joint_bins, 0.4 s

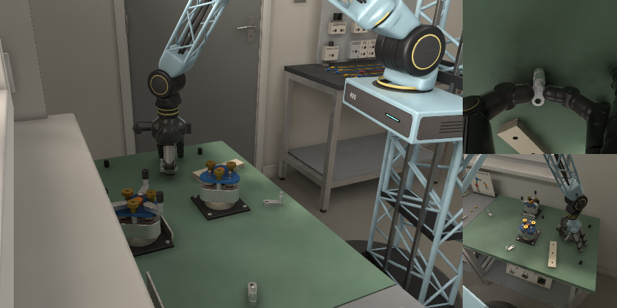R joints -6 52 -22 103 30 30 62, 708 -138 13, 0 -5 -100, -11 -99 5, 10, tips 0 -20 157, 30 105 171, 0 14 159, -30 105 171. Torso joints 480. Base. Camera 792 1020 562, -21 -89 -40, -98 22 2

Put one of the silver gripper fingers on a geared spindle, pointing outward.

108 107 124 145 119 131 130 0 128 128 128 128 124 130 128 128 128 128 125 130 128 128 128 128
